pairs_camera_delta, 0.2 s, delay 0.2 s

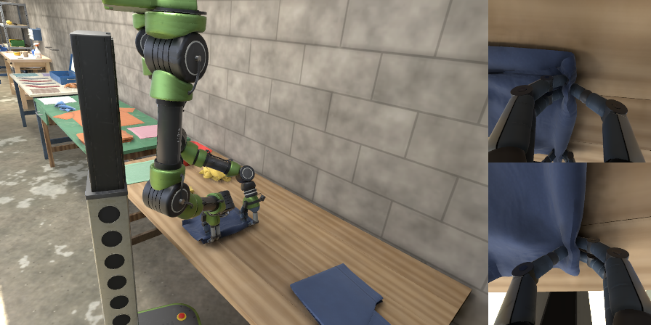R -148 319 1341, -12 88 45, 60 42 -68, 7, tips 0 -9 141, 12 14 145, -12 15 146. L 19 282 1453, -12 89 45, 62 42 -67, 4, tips 0 8 140, 12 -12 144, -12 -13 144. Base. Camera 850, 7 -92 -39

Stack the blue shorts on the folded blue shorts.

R: position x=-3 y=+0 z=+4 rotation rx=-0.1 ry=-0.1 rz=+0.0 grip=-7 thumb thumb_x=+0 thumb_y=+13 thumb_z=-6 index index_x=+0 index_y=-16 index_z=-6 middle middle_x=+0 middle_y=-16 middle_z=-6 | L: position x=-3 y=+1 z=+4 rotation rx=-0.1 ry=+0.0 rz=+0.0 grip=-4 thumb thumb_x=+0 thumb_y=-17 thumb_z=-8 index index_x=+0 index_y=+16 index_z=-7 middle middle_x=+0 middle_y=+17 middle_z=-7 | base forward=+0 left=+0 turn_left=+0.0
